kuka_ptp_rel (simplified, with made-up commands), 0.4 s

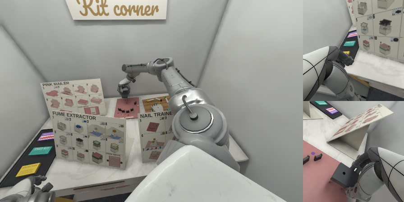R joints 67 65 -80 55 130 -48 -54, 740 -506 107, -1 0 -100, 75 66 0, 42, tips 14 22 134, 26 79 135, 7 80 135, -11 46 60. L joints 13 9 -34 138 -9 -114 34, 469 134 132, 0 0 -100, -100 0 0, 104, tips 9 10 133, 25 -112 135, 6 -113 135, -11 -113 131. Torso joints 793. Base. Head -53 41. Camera 107 -69 660, 45 -60 -66, -79 -61 0

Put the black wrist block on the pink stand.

R: PTP_REL {A1 -0.77, A2 -1.61, A3 1.92, A4 -3.20, A5 0.37, A6 -2.70, A7 -3.98}
R: GRIP(27.3)
